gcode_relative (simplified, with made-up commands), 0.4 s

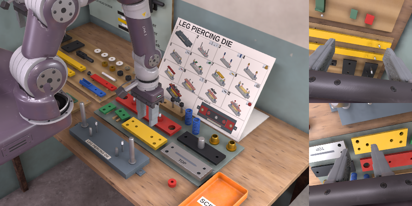R 365 -226 131, 0 0 -100, 1 100 0, 41. L 399 503 162, 0 0 -100, 0 100 0, 94. Base. Camera -303 -929 934, 56 56 -61, 71 -71 0

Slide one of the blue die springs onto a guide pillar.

T1 G91 G1 X87.6 Y-31.9 Z-15.2
